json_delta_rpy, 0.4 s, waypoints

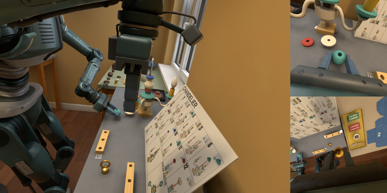R 368 -464 345, -1 0 -100, -32 -95 0, 29. L 399 -11 36, 81 -20 -56, -25 -97 0, 40. Base. Camera 307 -727 483, 29 86 -42, 96 -26 12

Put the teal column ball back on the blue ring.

{"right": {"position": {"x": 0.3, "y": -0.1, "z": -0.2}, "grip": 0.00}, "left": {"position": {"x": 0.6, "y": -0.2, "z": 94.7}, "rotation": {"roll": 0.0, "pitch": 0.0, "yaw": 0.1}, "grip": 0.27}}
